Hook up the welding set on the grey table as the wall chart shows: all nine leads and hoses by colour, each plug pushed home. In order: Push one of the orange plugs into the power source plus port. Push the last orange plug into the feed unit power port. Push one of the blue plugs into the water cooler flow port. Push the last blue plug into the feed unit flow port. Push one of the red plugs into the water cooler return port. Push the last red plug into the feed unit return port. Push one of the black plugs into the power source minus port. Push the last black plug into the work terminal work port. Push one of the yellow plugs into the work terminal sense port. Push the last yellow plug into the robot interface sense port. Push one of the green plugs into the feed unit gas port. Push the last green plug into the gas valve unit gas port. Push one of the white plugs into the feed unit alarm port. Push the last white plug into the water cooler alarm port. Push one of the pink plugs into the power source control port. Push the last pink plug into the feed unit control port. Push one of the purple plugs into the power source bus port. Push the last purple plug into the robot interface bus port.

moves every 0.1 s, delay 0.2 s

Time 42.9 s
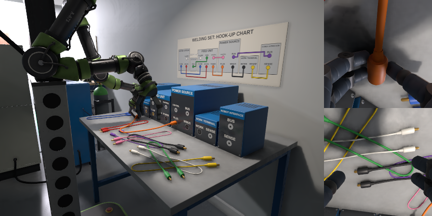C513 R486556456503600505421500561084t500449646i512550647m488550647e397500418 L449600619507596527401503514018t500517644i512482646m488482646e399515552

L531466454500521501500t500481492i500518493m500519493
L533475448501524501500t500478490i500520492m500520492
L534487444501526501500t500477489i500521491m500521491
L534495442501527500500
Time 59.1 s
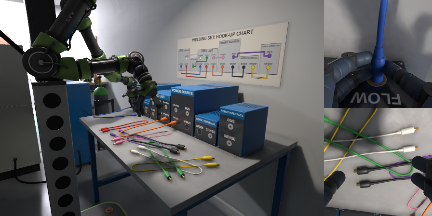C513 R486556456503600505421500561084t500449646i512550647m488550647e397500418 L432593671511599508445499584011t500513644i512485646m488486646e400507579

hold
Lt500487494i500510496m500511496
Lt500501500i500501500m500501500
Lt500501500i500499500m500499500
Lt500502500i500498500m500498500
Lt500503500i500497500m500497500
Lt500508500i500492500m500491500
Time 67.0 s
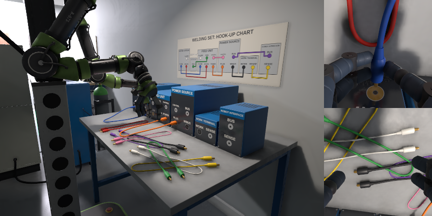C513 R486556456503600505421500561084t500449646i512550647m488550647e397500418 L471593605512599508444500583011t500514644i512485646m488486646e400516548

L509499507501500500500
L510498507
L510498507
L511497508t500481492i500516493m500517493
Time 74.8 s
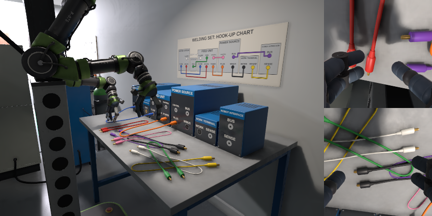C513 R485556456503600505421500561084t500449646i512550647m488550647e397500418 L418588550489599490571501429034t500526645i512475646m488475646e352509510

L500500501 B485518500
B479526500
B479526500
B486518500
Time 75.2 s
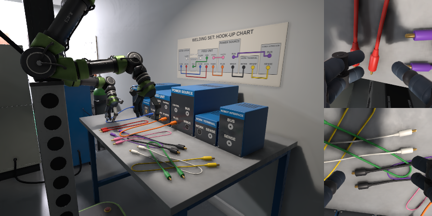C513 R481556457503600505421499561084t500449646i512550647m488550647e389500420 L413588551488599490571501429034t500526645i512475646m488475646e344509513

hold
hold
L510500497500500501500
hold
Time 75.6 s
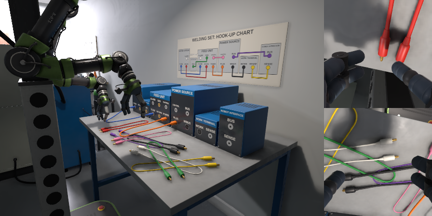C513 R469555461504600505421501561084t500449646i512550647m488550647e382500423 L401588554490599490571500429034t500526645i512475646m488475646e338509515

hold
hold
hold
hold
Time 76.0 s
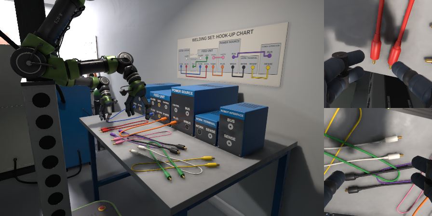C513 R473556459503600505421499561084t500449646i512550647m488550647e383500422 L405588553489599490571500429034t500526645i512475646m488475646e339509514

hold
hold
hold
hold
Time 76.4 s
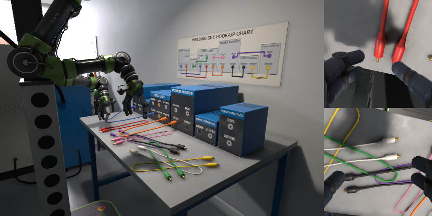C513 R471556460504600505421500561084t500449646i512550647m488550647e383500422 L404588554490599489571500429034t500526645i512475646m488475646e338509514

L499511499500501501500t500497500i500503500m500503500
L498523499501502502500i500502500m500502500
L499532498501503503500t500489497i500508498m500509498
L499533498501503503500t500498500i500502500m500502500
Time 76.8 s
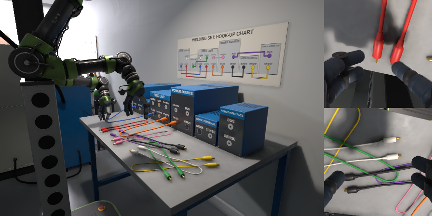C513 R472556460503600505421500561084t500449646i512550647m488550647e383500422 L404590553489599490570501429031t500525645i512476646m488476646e339510516

L500529499t500490497i500508498m500508498
L500523500t500503501i500498501m500498501
L500514500i500498501
Lt500505502
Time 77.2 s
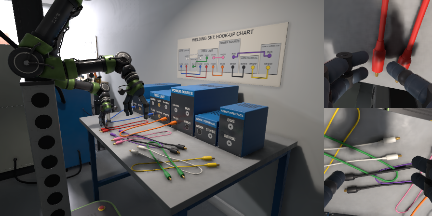C513 R472556460503600505421500561084t500449646i512550647m488550647e383500422 L404601553485598491568504427017t500517643i512482645m488483645e341511519

L500502500
Lt500501501
hold
hold
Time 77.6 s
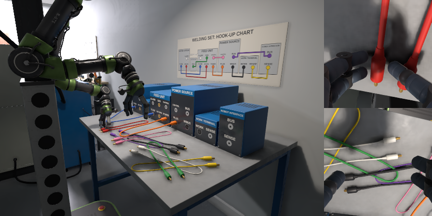C513 R472556460503600505421500561084t500449646i512550647m488550647e383500422 L404604553485599491568504427025t500521645i512480646m488479646e341512520

Lt500496500i500504500m500505500
hold
Lt500495500m500505500
Lt500495500i500504500m500505500
Lt500495500i500504500m500505500
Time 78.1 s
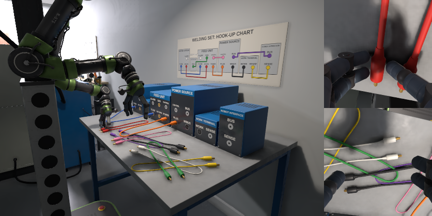C513 R472556460503600505421500561084t500449646i512550647m488550647e383500422 L404603553486599491568504427017t500518645i512482646m488484646e341512520

Lt500501500i500504500m500500499
Lt500495498i500502499m500504498
Lt500485493i500510496m500512495
Lt500476488i500517493m500519493
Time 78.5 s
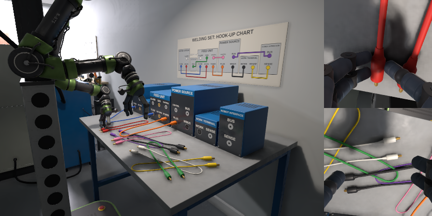C513 R472556460503600505421500561084t500449646i512550647m488550647e383500422 L404603553486599491568504427015t500516646i512484646m488485646e341512520

Lt500474487i500520492m500521491
Lt500476487
Li500520491m500521490
Lt500477488
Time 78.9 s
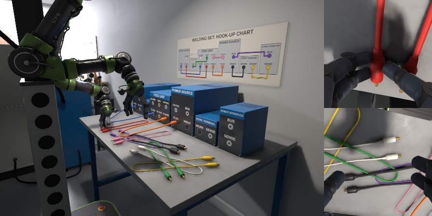C513 R472556460503600505421500561084t500449646i512550647m488550647e383500422 L404604553485599491568504427011t500513644i512484646m488486646e341512520

Lt500479489i500518492m500520491
Lt500484493i500514495m500515494
hold
L500498501t500482492i500516494m500518493
L502487506500504500500t500479489i500518492m500520491
L505473512500510500500t500484493i500514495m500515494
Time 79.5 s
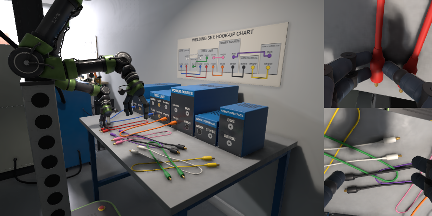C513 R472556460503600505421500561084t500449646i512550647m488550647e383500422 L404603553485599491568504427011t500513644i512484646m488486646e341512520

L507459518500520500500
L508453521500529499500t500483492i500515494m500516493
L509452526503534497500t500480490i500518492m500519492
L511456531507536494500t500478489i500520491m500520491
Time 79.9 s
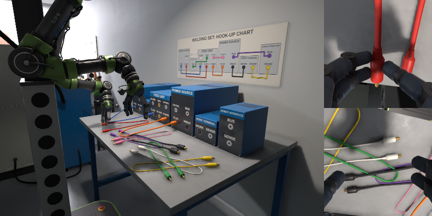C513 R472556460503600505421500561084t500449646i512550647m488550647e383500422 L406592558485599495552503415011t500513644i512484646m488486646e343513521

L511465536514536491500t500477488i500521491m500521490
L511474539518535488500
L510484539520536489500
L510491538520538493500
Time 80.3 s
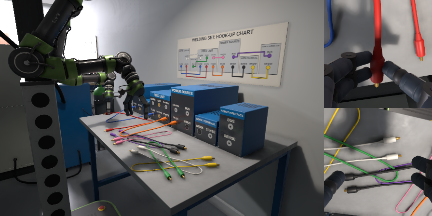C513 R472556460503600505421500561084t500449646i512550647m488550647e383500422 L410579571496599513512513402011t500513644i512485646m488486646e346514523

L510496536519540497500
L510499533517540501500
L509500531514539504500
L508500529513538506500
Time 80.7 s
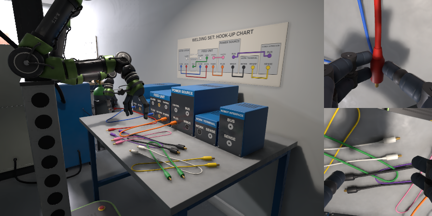C513 R472556460503600505421500561084t500449646i512550647m488550647e383500422 L413576584513594533469535412010t500513644i512485646m488486646e347514525

L508499528511537508500
L507500527510536511500
L508500528508536513500
L508500529506537515500
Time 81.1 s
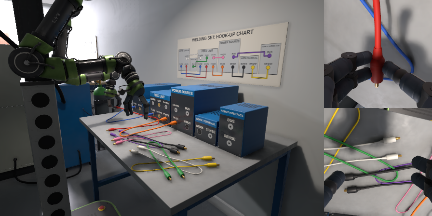C513 R472556460503600505421500561084t500449646i512550647m488550647e383500422 L416576594521590537431541440010t500513644i512485646m488486646e351516529

L510499533503538517500
L511499536500538519500
L513499541496537521500
L514499544493536523500
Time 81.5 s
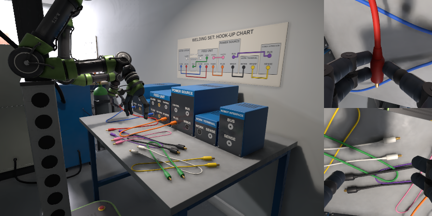C513 R472556460503600505421500561084t500449646i512550647m488550647e383500422 L419576605520593532406527480010t500513644i512485646m488486646e359518536

L514498547492536520500
L514499549493537516500
L514500549495539510500
L515503549498540505500
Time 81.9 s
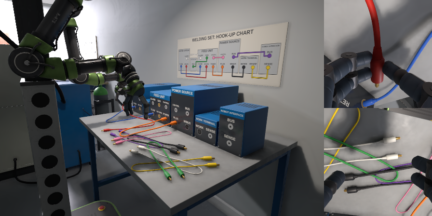C513 R472556460503600505421500561084t500449646i512550647m488550647e383500422 L424577621508598517402504522010t500513644i512485646m488486646e374518549

L517510547500541502500
L519519544501540500500
L521528537501534500500
L521533529501527499500
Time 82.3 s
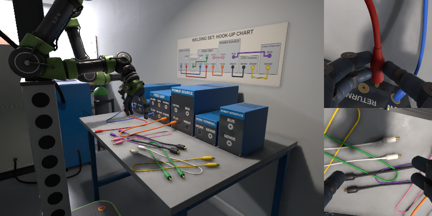C513 R472556460503600505421500561084t500449646i512550647m488550647e383500422 L430580638509599510424500565010t500513644i512485646m488486646e381516558

L519533519501517499500
L515528512
L509518505
hold
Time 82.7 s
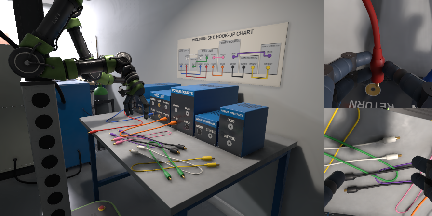C513 R472556460503600505421500561084t500449646i512550647m488550647e383500422 L437591647511599508442500582010t500513644i512485646m488486646e386513565

hold
Lt500483492i500517492m500517493
Lt500485494i500515493m500515494
hold
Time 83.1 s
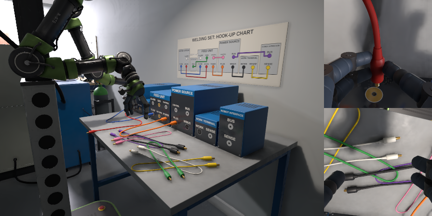C513 R472556460503600505421500561084t500449646i512550647m488550647e383500422 L438593648512599508442500582011t500513644i512485646m488486646e387513566

L501500500500501500500
L503499502501503500500
L505499504501505500500
L506498504500506499500
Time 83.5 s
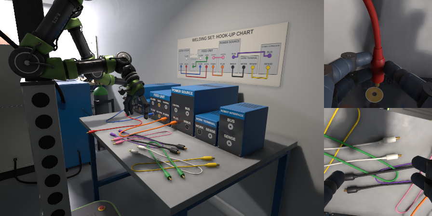C513 R472556460503600505421500561084t500449646i512550647m488550647e383500422 L438593648512599508443500582011t500514645i512485646m488487646e388513566

L506499505500505499500
L507499505500504500500
L508499505
L509498505t500481491i500517492m500516493
